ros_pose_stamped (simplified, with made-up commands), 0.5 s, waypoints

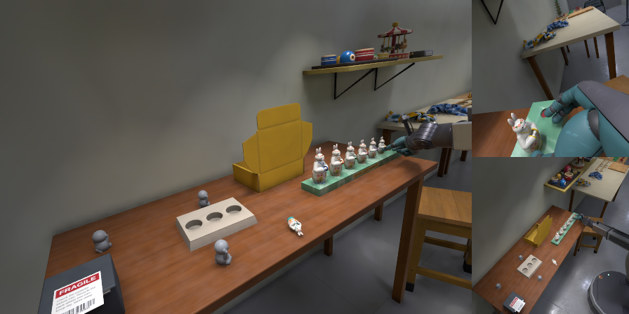R 624 -569 58, 78 -32 -54, -43 -90 -9, 48, tips 15 16 122, 23 79 123, 7 79 123, -9 31 79, -18 32 70. Base. Camera 527 562 415, 60 -73 -33, -79 -61 -10
pose: {position: {x: 0.6244, y: -0.5690, z: 0.0577}, orientation: {x: 0.850, y: -0.216, z: 0.477, w: 0.067}}
gripper: {position: 0.0482}
thumb: {thumb_x: 0.0148, thumb_y: 0.0159, thumb_z: 0.1220}
index: {index_x: 0.0233, index_y: 0.0793, index_z: 0.1228}
middle: {middle_x: 0.0069, middle_y: 0.0789, middle_z: 0.1231}
ring: {ring_x: -0.0086, ring_y: 0.0312, ring_z: 0.0785}
little: {little_x: -0.0181, little_y: 0.0320, little_z: 0.0702}
base: {forward: 0.0000, left: 0.0000, turn_left: 0.000}

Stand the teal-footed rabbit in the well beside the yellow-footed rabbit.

pose: {position: {x: 0.6149, y: -0.5471, z: 0.0795}, orientation: {x: 0.883, y: -0.133, z: 0.444, w: 0.074}}
gripper: {position: 0.0652}
thumb: {thumb_x: 0.0148, thumb_y: 0.0056, thumb_z: 0.1221}
index: {index_x: 0.0233, index_y: 0.0887, index_z: 0.1228}
middle: {middle_x: 0.0067, middle_y: 0.0894, middle_z: 0.1231}
ring: {ring_x: -0.0086, ring_y: 0.0312, ring_z: 0.0782}
little: {little_x: -0.0180, little_y: 0.0321, little_z: 0.0707}
base: {forward: -0.0001, left: -0.0001, turn_left: 0.000}
